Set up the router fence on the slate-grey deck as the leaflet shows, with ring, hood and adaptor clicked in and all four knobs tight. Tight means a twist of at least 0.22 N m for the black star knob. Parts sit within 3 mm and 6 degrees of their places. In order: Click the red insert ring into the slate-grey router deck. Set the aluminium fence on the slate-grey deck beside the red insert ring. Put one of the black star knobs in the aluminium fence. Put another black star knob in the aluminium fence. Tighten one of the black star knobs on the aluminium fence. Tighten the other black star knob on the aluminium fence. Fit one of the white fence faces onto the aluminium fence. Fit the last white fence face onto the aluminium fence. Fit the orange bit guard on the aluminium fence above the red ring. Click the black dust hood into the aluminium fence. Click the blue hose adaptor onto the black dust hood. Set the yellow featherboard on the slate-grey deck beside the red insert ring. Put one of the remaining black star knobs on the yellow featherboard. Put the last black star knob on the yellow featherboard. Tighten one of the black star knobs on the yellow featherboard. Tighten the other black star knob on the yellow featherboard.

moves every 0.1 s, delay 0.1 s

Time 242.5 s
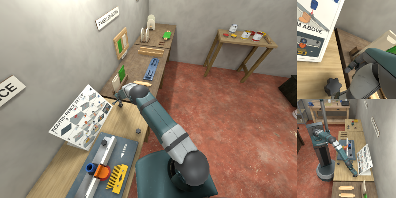C551 R434716411500600499443501582033t515513625i516579626m506543574e492604337

R500520500m500500501
R501511500
hold
hold
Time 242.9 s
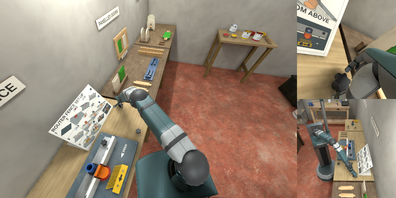C551 R434724411500600499443501582037t515511625i515583626m506543574e491610338

R500500500
Rt500510500i500492500
Rt500513500i500489500
Rt500512500i500489500
